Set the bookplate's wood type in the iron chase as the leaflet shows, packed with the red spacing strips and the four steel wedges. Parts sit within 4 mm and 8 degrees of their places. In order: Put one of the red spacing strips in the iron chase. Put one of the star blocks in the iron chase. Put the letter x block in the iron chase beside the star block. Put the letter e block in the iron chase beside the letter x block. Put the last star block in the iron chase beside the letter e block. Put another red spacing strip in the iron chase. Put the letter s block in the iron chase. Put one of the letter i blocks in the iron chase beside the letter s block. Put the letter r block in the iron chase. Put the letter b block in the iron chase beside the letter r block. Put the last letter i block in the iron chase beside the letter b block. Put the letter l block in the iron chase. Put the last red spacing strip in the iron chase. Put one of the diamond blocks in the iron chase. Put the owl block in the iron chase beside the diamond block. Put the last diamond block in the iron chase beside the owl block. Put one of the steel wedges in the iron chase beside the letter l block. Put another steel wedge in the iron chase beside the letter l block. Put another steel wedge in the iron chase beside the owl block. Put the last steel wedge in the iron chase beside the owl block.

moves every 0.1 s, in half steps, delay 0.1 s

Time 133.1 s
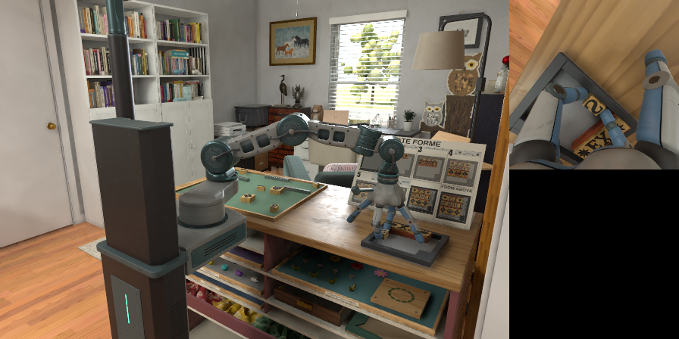C516 R601624503500600500566500575041t500470658i612500647m500530658r388500647e533547523

Ri509500493r491500493
R500498496506500492500t500501500i506500495r494500495
R500494494521498481500i504500497r496500497e472470458
R500488494532496472500
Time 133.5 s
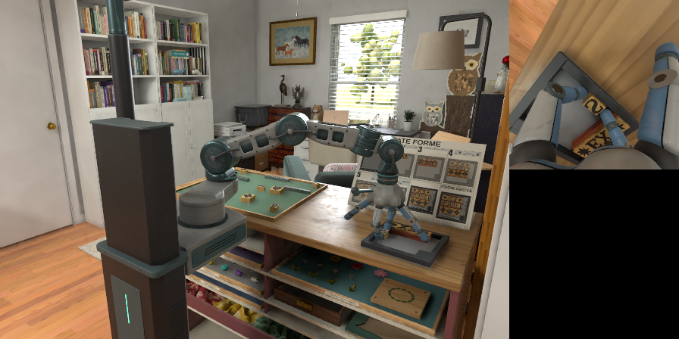C516 R602624503504600503566495575041t500470658i622500640m500530658r378500640e532546522

R504488502534498472500
R507490510529500478500
R509494515519500487500
R511496515510500493500
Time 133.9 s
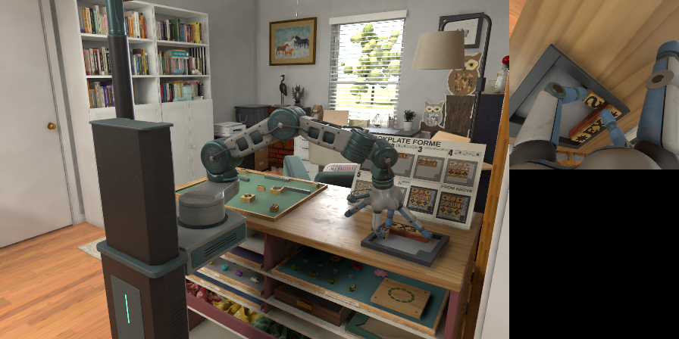C516 R603622504520595523562469572041t500470658i624500638m500530658r376500638e527540512

R513500515
R513500515
R509500511
R506500504
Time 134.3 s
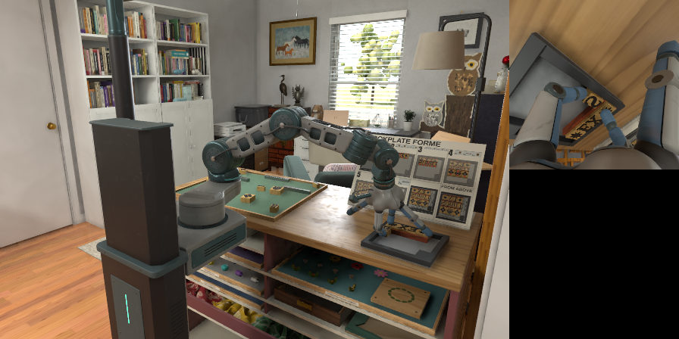C516 R606622508522594526562466571041t500470658i624500638m500530658r376500638e528540511

hold
hold
hold
R496496498t500500499
R494492494
